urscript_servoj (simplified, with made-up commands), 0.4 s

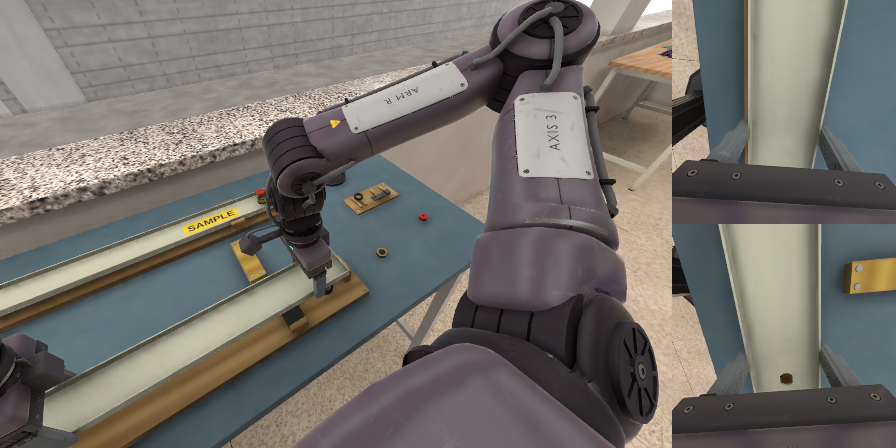R joints -46 130 48 128 -69 17 78, 388 -216 71, 1 0 -100, 99 -12 1, 80. L joints 121 42 -119 115 -74 17 64, 434 178 71, 0 0 -100, 99 -11 0, 80. Torso joints 770. Base. Camera 117 -54 525, 53 -47 -70, -66 -75 0
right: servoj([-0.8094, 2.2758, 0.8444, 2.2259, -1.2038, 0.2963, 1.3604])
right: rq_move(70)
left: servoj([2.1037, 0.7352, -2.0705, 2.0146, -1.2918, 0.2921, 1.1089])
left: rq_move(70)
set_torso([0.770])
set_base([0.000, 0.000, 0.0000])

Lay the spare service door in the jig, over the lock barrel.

right: servoj([-0.8522, 2.2742, 0.8178, 2.2388, -1.1647, 0.2435, 1.3722])
right: rq_move(93)
left: servoj([2.0645, 0.7472, -2.0840, 2.0382, -1.2617, 0.2397, 1.1148])
left: rq_move(93)
set_base([0.000, 0.000, -0.0002])
